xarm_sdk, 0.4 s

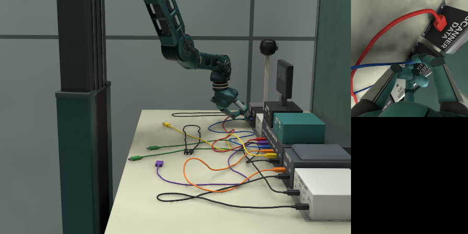R 393 379 27, 67 13 -73, 72 11 68, 21, tips 0 29 106, 13 7 150, -11 6 149. Base. Camera 391 -1529 480, -14 96 -23, 99 14 1
arm.set_servo_cartesian([393.0, 379.3, 26.5, 136.9, -1.3, 99.8])
arm.set_gripper_position(120)
arm.move_thumb(0.0, 29.3, 106.1)
arm.move_index(12.5, 7.2, 149.8)
arm.move_middle(-10.9, 6.3, 148.9)
base.move(0.0, 0.0, 0.0)

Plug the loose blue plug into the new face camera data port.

arm.set_servo_cartesian([398.7, 380.7, 26.9, 136.6, -1.5, 99.7])
arm.set_gripper_position(34)
arm.move_thumb(0.0, 29.3, 107.1)
arm.move_index(-0.4, 0.3, 143.1)
arm.move_middle(-0.8, 0.3, 144.0)
